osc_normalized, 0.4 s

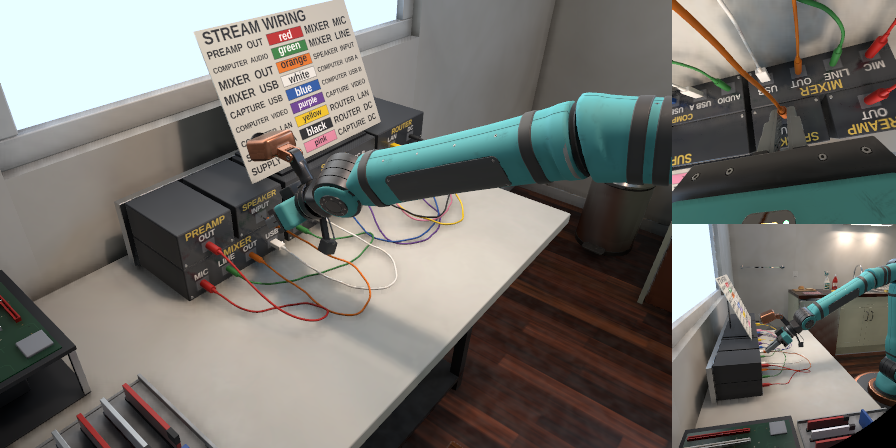R 866 99 111, 77 2 -64, -2 100 0, 10. Camera 201 656 677, 56 -62 -56, -74 -67 0

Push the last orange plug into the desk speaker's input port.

[0.029, -0.004, 0.001, 0.033, -0.009, 0.000, 0.99]
